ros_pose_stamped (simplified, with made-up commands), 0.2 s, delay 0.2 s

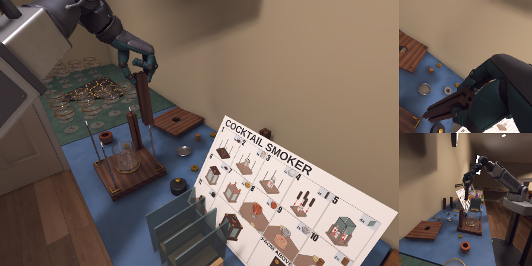R 648 143 1227, 0 0 -100, 97 -25 0, 23, tips 16 26 122, 23 64 123, 7 64 123, -8 29 64, -17 31 57. Base. Camera 266 -362 1457, 65 52 -56, 61 -79 -2
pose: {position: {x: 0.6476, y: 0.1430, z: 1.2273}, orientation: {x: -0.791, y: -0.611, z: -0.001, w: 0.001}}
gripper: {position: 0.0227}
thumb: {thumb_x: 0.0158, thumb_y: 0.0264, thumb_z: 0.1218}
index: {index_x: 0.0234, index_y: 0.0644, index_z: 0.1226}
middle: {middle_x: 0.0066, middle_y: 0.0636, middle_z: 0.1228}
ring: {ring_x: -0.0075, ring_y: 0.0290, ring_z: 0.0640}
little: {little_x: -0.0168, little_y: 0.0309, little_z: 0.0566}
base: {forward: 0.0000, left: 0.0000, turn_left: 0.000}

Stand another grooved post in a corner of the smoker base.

pose: {position: {x: 0.6480, y: 0.1417, z: 1.2209}, orientation: {x: -0.791, y: -0.611, z: -0.001, w: 0.000}}
gripper: {position: 0.0071}
thumb: {thumb_x: 0.0177, thumb_y: 0.0459, thumb_z: 0.1156}
index: {index_x: 0.0221, index_y: 0.0542, index_z: 0.1199}
middle: {middle_x: 0.0060, middle_y: 0.0547, middle_z: 0.1188}
ring: {ring_x: -0.0078, ring_y: 0.0293, ring_z: 0.0623}
little: {little_x: -0.0159, little_y: 0.0301, little_z: 0.0579}
base: {forward: 0.0000, left: -0.0001, turn_left: 0.000}
